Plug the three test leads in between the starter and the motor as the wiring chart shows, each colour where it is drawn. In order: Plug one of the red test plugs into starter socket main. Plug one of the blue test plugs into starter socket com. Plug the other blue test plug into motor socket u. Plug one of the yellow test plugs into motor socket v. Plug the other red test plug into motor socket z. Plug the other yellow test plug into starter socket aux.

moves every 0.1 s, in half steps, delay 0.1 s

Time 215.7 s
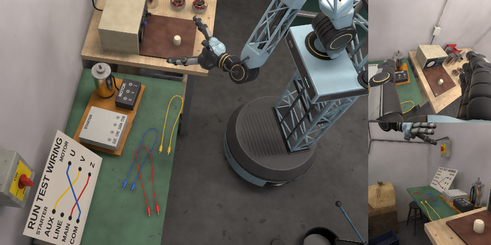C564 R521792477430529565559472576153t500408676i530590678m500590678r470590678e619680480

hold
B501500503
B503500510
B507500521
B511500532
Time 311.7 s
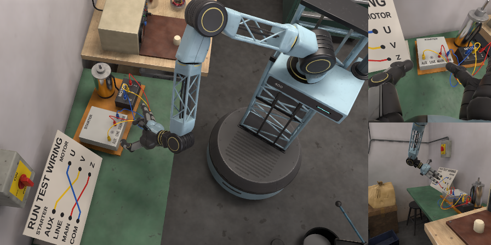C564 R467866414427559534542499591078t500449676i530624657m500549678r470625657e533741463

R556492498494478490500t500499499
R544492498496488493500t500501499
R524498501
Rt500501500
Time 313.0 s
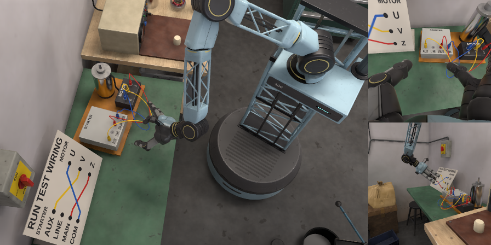C564 R479865414427564522529500596080t500447676i530624657m500550678r470625657e538731472

done
